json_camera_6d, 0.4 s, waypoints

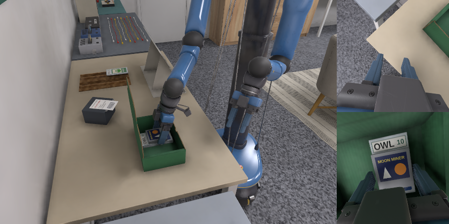R -41 93 1000, -27 82 50, -25 -56 79, 84. L 246 53 861, -31 93 19, -78 -36 52, 42. Base. Camera 1492, -1 -81 -58
{"right": {"position": [-0.041, 0.093, 1.000], "rotation": [-0.930, -0.084, -0.358, -0.251, -0.565, 0.786], "gripper": 0.084}, "left": {"position": [0.246, 0.053, 0.861], "rotation": [-0.549, -0.014, -0.836, -0.775, -0.364, 0.516], "gripper": 0.042}, "base": [0.000, 0.000, 0.000]}

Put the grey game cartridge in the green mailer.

{"right": {"position": [-0.038, 0.043, 0.965], "rotation": [-0.931, -0.083, -0.356, -0.251, -0.563, 0.788], "gripper": 0.084}, "left": {"position": [0.246, 0.053, 0.861], "rotation": [-0.549, -0.014, -0.836, -0.775, -0.364, 0.516], "gripper": 0.042}, "base": [0.000, 0.000, 0.000]}
